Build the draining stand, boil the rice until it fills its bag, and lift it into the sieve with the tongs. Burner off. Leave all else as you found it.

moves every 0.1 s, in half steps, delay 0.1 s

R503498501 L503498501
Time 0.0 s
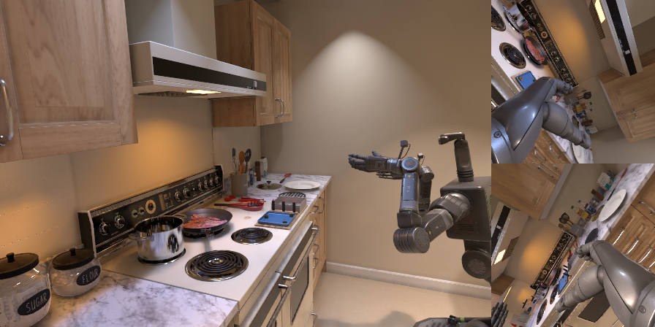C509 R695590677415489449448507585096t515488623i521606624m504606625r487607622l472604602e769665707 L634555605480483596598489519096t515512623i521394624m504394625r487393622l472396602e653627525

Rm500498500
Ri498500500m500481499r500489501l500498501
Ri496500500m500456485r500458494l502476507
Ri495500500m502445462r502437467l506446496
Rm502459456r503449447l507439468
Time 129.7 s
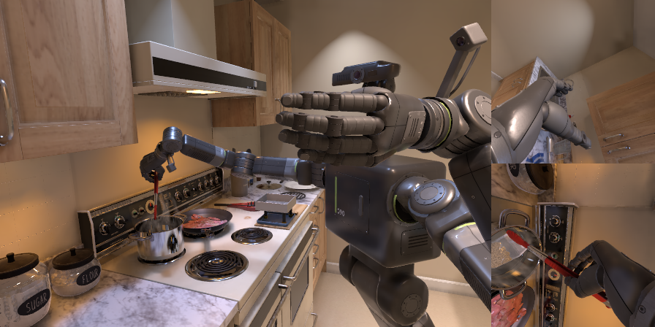C509 R410562541495570571403512481006t516533623i521555625m504553623r487551620l473549608e498553547 L521500337405483526528489595096t515512623i521394624m504394625r487393622l472396602e596576322

hold
hold
Rl500499500
hold
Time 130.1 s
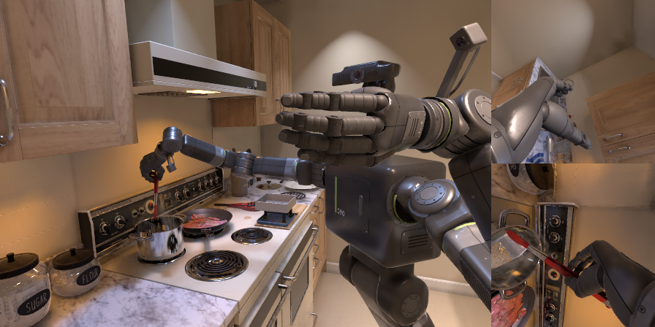C509 R410562541495570571403512481006t516533623i521555625m504553623r487551620l473549608e498553547 L521500337405483526528489595096t515512623i521394624m504394625r487393622l472396602e596576322

hold
hold
hold
hold
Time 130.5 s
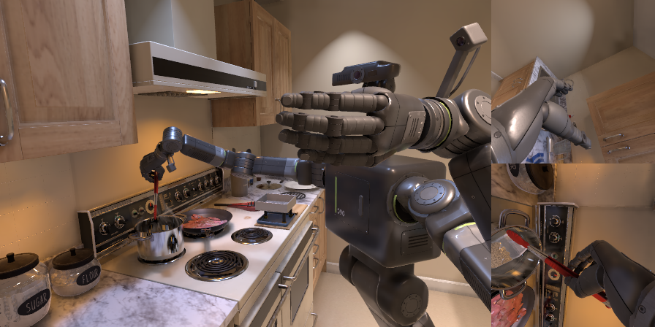C509 R410562541495570571403512481006t516533623i521555625m504553623r487551620l473549608e498553547 L521500337405483526528489595096t515512623i521394624m504394625r487393622l472396602e596576322

hold
hold
hold
hold
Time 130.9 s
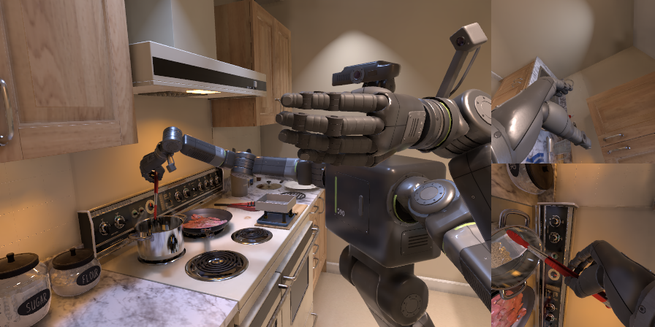C509 R410562541495570571403512481006t516533623i521555625m504553623r487551620l473549608e498553547 L521500337405483526528489595096t515512623i521394624m504394625r487393622l472396602e596576322

hold
hold
hold
hold
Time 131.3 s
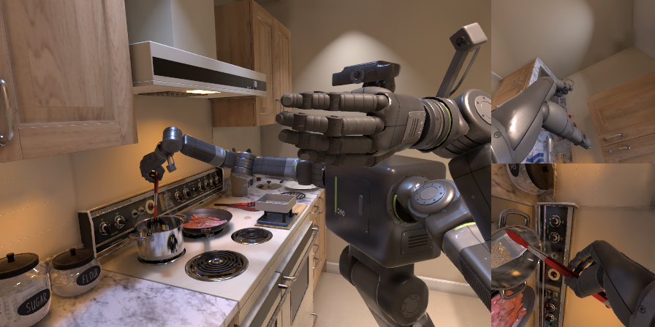C509 R410562541495570571403512481006t516533623i521555625m504553623r487551620l473549608e498553547 L521500337405483526528489595096t515512623i521394624m504394625r487393622l472396602e596576322

hold
hold
hold
hold
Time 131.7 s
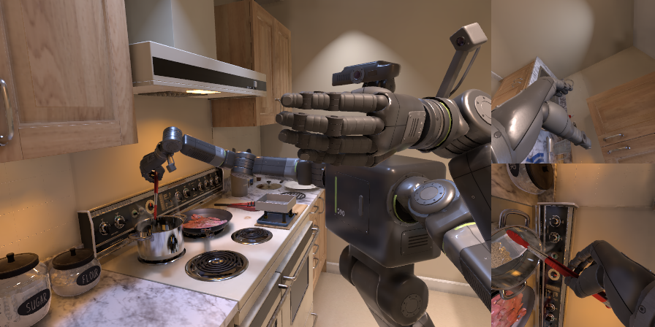C509 R410562541495570571403512481006t516533623i521555625m504553623r487551620l473549608e498553547 L521500337405483526528489595096t515512623i521394624m504394625r487393622l472396602e596576322

hold
hold
hold
hold
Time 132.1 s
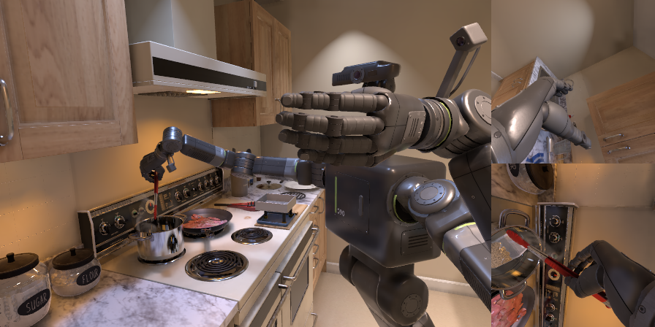C509 R410562541495570571403512481006t516533623i521555625m504553623r487551620l473549608e498553547 L521500337405483526528489595096t515512623i521394624m504394625r487393622l472396602e596576322

hold
hold
hold
hold
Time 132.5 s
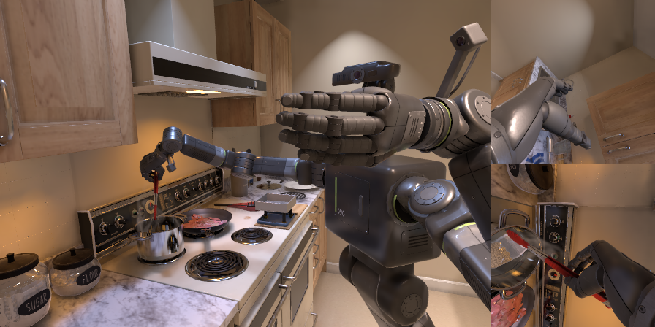C509 R410562541495570571403512481006t516533623i521555625m504553623r487551620l473549608e498553547 L521500337405483526528489595096t515512623i521394624m504394625r487393622l472396602e596576322

hold
hold
hold
hold
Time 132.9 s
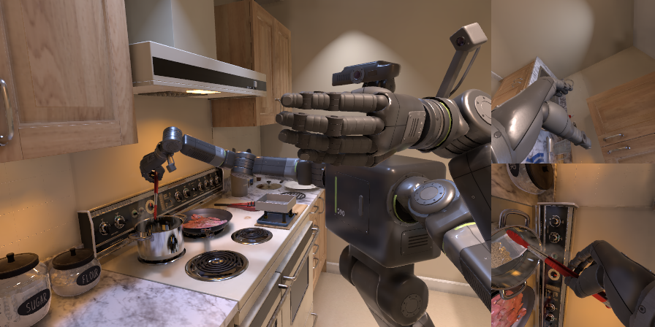C509 R410562541495570571403512481006t516533623i521555625m504553623r487551620l473549608e498553547 L521500337405483526528489595096t515512623i521394624m504394625r487393622l472396602e596576322

hold
hold
hold
hold
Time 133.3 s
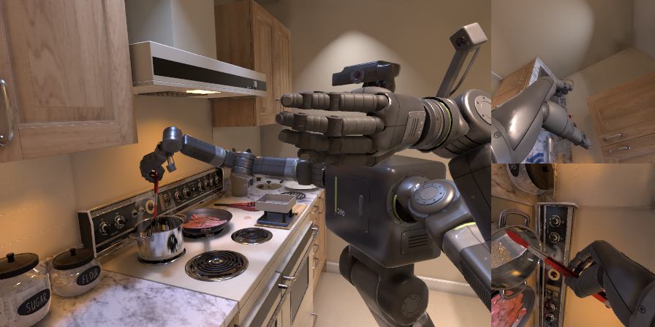C509 R410562541495570571403512481006t516533623i521555625m504553623r487551620l473549608e498553547 L521500337405483526528489595096t515512623i521394624m504394625r487393622l472396602e596576322

hold
hold
hold
hold
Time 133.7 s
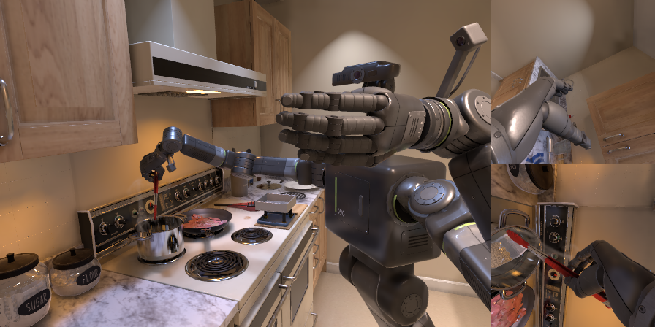C509 R410562541495570571403512481006t516533623i521555625m504553623r487551620l473549608e498553547 L521500337405483526528489595096t515512623i521394624m504394625r487393622l472396602e596576322

hold
hold
hold
hold
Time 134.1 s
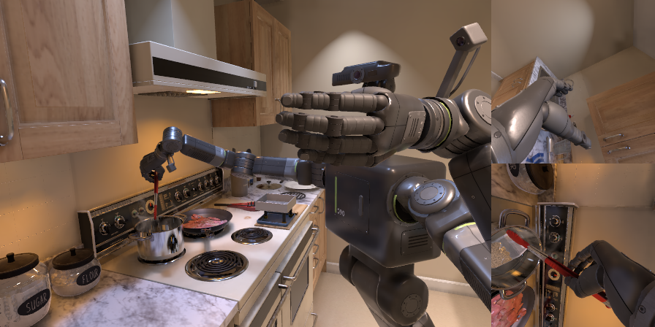C509 R410562541495570571403512481006t516533623i521555625m504553623r487551620l473549608e498553547 L521500337405483526528489595096t515512623i521394624m504394625r487393622l472396602e596576322

hold
hold
hold
hold
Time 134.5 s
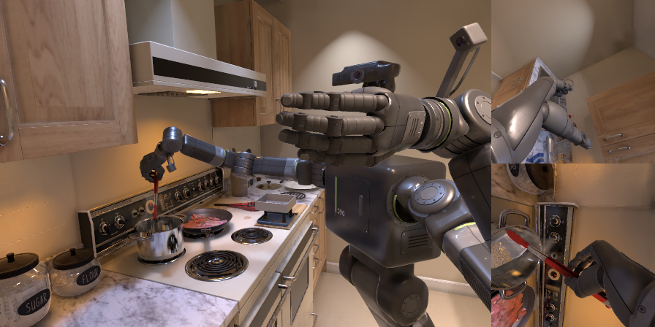C509 R410562541495570571403512481006t516533623i521555625m504553623r487551620l473549608e498553547 L521500337405483526528489595096t515512623i521394624m504394625r487393622l472396602e596576322

hold
hold
hold
hold
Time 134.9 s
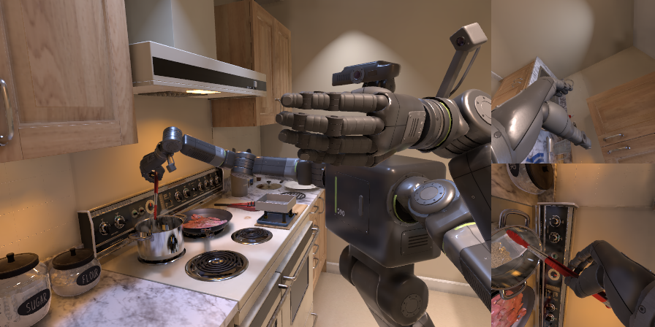C509 R410562541495570571403512481006t516533623i521555625m504553623r487551620l473549608e498553547 L521500337405483526528489595096t515512623i521394624m504394625r487393622l472396602e596576322

hold
hold
hold
hold
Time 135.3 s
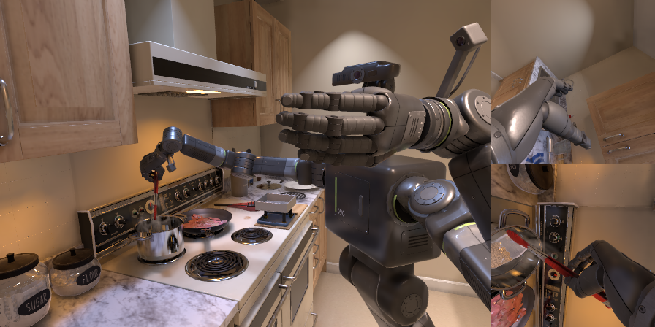C509 R410562541495570571403512481006t516533623i521555625m504553623r487551620l473549608e498553547 L521500337405483526528489595096t515512623i521394624m504394625r487393622l472396602e596576322

hold
hold
hold
hold
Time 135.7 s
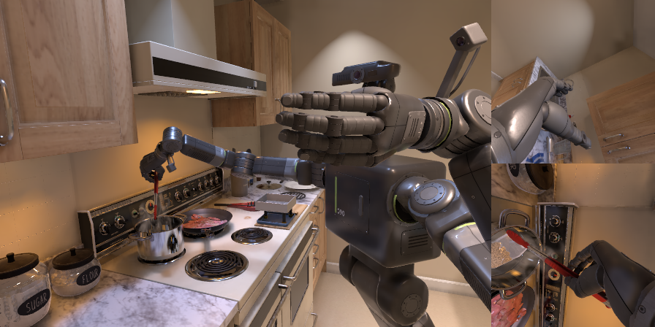C509 R410562541495570571403512481006t516533623i521555625m504553623r487551620l473549608e498553547 L521500337405483526528489595096t515512623i521394624m504394625r487393622l472396602e596576322

hold
hold
hold
hold
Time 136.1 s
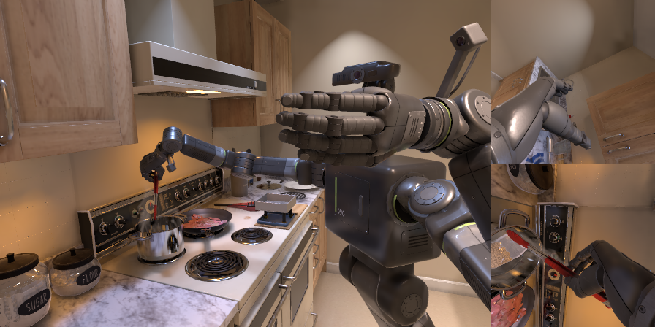C509 R410562541495570571403512481006t516533623i521555625m504553623r487551620l473549608e498553547 L521500337405483526528489595096t515512623i521394624m504394625r487393622l472396602e596576322

hold
hold
hold
hold
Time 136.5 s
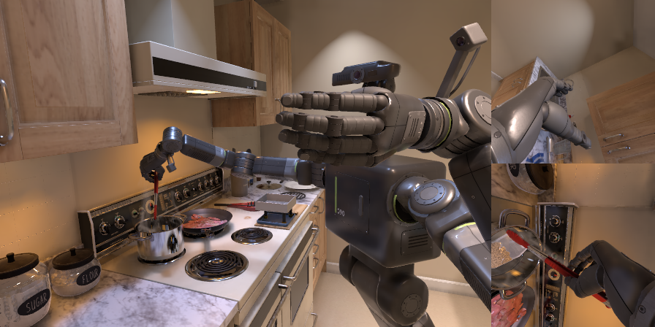C509 R410562541495570571403512481006t516533623i521555625m504553623r487551620l473549608e498553547 L521500337405483526528489595096t515512623i521394624m504394625r487393622l472396602e596576322

hold
hold
hold
hold
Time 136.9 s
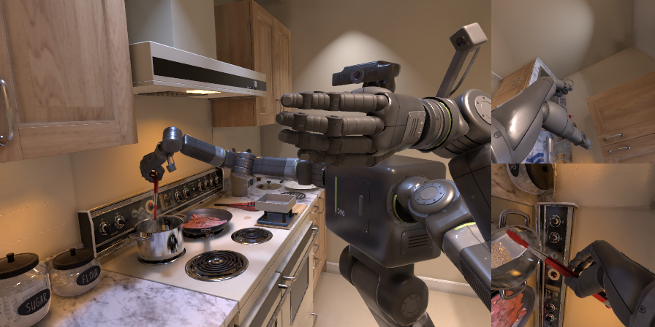C509 R410562541495570571403512481006t516533623i521555625m504553623r487551620l473549608e498553547 L521500337405483526528489595096t515512623i521394624m504394625r487393622l472396602e596576322

hold
hold
hold
hold
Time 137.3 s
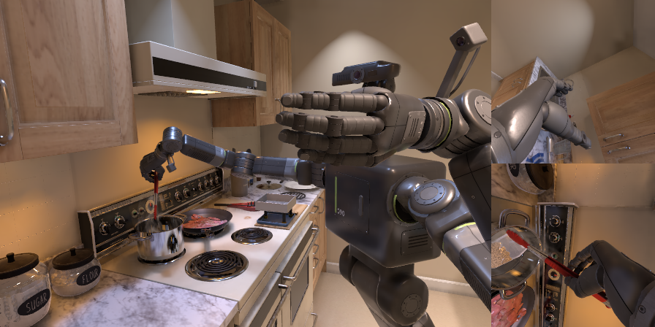C509 R410562541495570571403512481006t516533623i521555625m504553623r487551620l473549608e498553547 L521500337405483526528489595096t515512623i521394624m504394625r487393622l472396602e596576322

hold
hold
hold
hold
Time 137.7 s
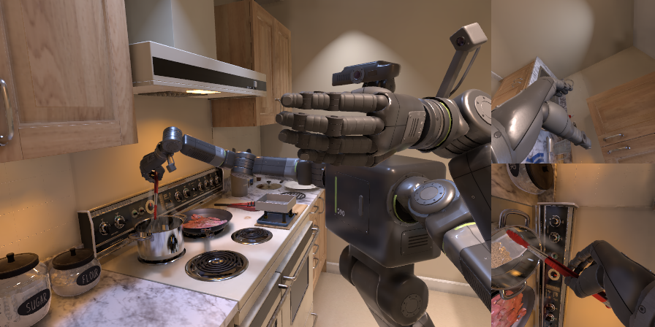C509 R410562541495570571403512481006t516533623i521555625m504553623r487551620l473549608e498553547 L521500337405483526528489595096t515512623i521394624m504394625r487393622l472396602e596576322

hold
hold
hold
hold
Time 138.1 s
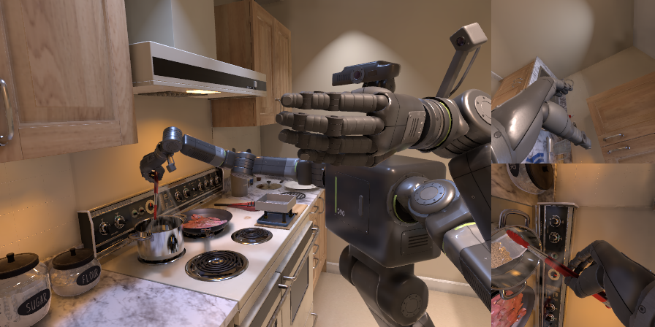C509 R410562541495570571403512481006t516533623i521555625m504553623r487551620l473549608e498553547 L521500337405483526528489595096t515512623i521394624m504394625r487393622l472396602e596576322

hold
hold
hold
hold
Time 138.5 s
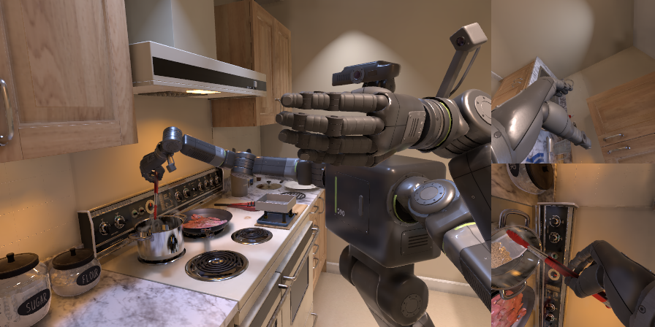C509 R410562541495570571403512481006t516533623i521555625m504553623r487551620l473549608e498553547 L521500337405483526528489595096t515512623i521394624m504394625r487393622l472396602e596576322

hold
hold
hold
hold
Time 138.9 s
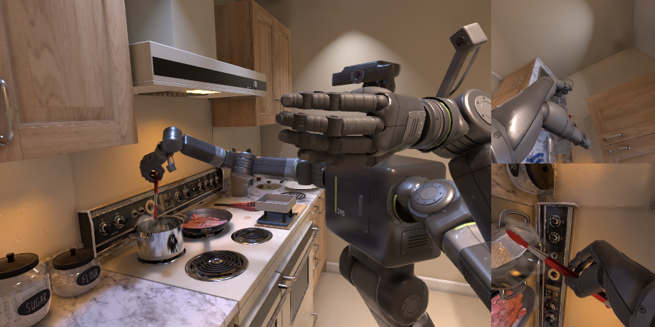C509 R410562541495570571403512481006t516533623i521555625m504553623r487551620l473549608e498553547 L521500337405483526528489595096t515512623i521394624m504394625r487393622l472396602e596576322

hold
hold
hold
Rm501484490r502495498l501499499
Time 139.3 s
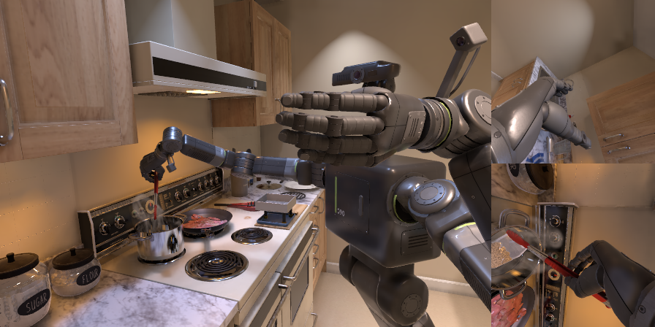C509 R410562541495570571403512481006t516533623i521555625m504553623r487551620l473549608e498553547 L521500337405483526528489595096t515512623i521394624m504394625r487393622l472396602e596576322

hold
hold
hold
Rr500496498l501498499
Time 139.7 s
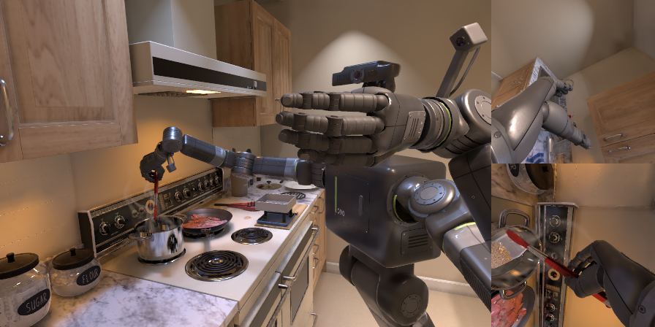C509 R410562541495570571403512481006t516533623i521555625m504553623r489551620l473549608e498553547 L521500337405483526528489595096t515512623i521394624m504394625r487393622l472396602e596576322

hold
hold
hold
hold
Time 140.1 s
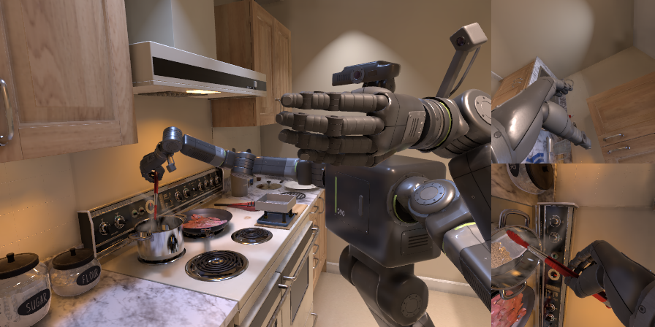C509 R410562541495570571403512481006t516533623i521555625m504553623r488551620l473549608e498553547 L521500337405483526528489595096t515512623i521394624m504394625r487393622l472396602e596576322

hold
hold
hold
hold
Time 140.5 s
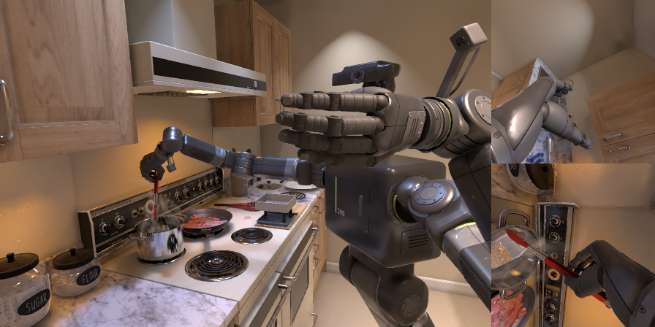C509 R410562541495570571403512481006t516533623i521555625m504553623r488551620l473549608e498553547 L521500337405483526528489595096t515512623i521394624m504394625r487393622l472396602e596576322

hold
hold
hold
hold
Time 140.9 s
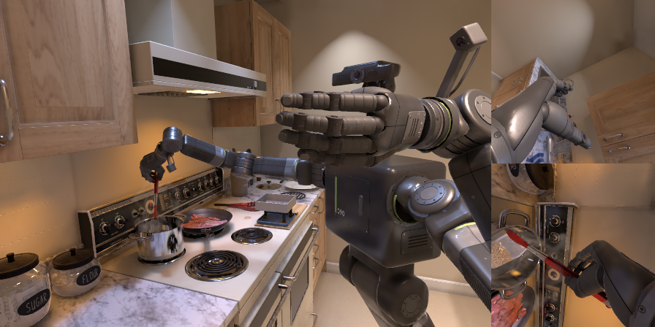C509 R410562541495570571403512481006t516533623i521555625m504553623r488551620l473549608e498553547 L521500337405483526528489595096t515512623i521394624m504394625r487393622l472396602e596576322

hold
hold
hold
hold
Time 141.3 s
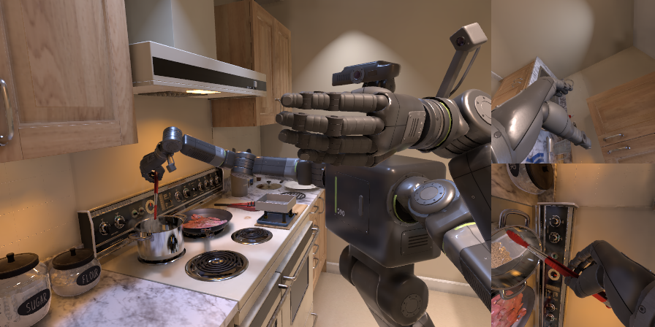C509 R410562541495570571403512481006t516533623i521555625m504553623r488551620l473549608e498553547 L521500337405483526528489595096t515512623i521394624m504394625r487393622l472396602e596576322

hold
hold
hold
hold
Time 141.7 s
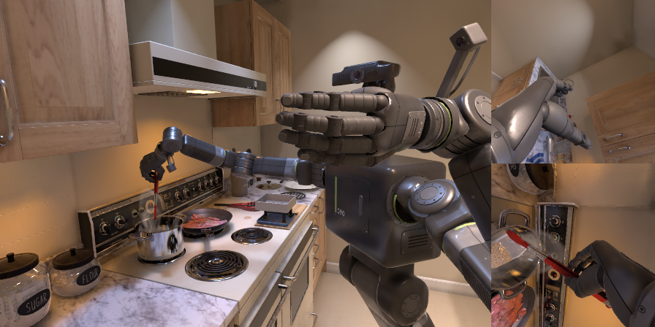C509 R410562541495570571403512481006t516533623i521555625m504553623r488551620l473549608e498553547 L521500337405483526528489595096t515512623i521394624m504394625r487393622l472396602e596576322

hold
hold
hold
hold
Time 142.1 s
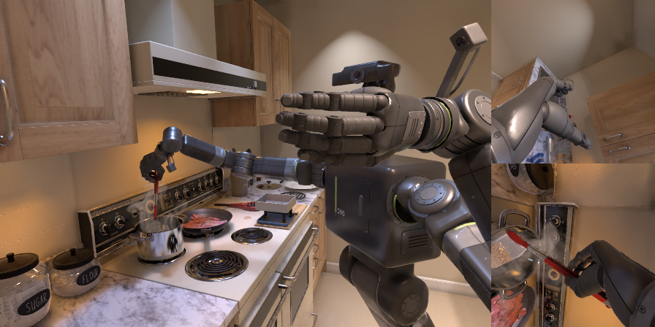C509 R410562541495570571403512481006t516533623i521555625m504553623r488551620l473549608e498553547 L521500337405483526528489595096t515512623i521394624m504394625r487393622l472396602e596576322

hold
hold
hold
hold
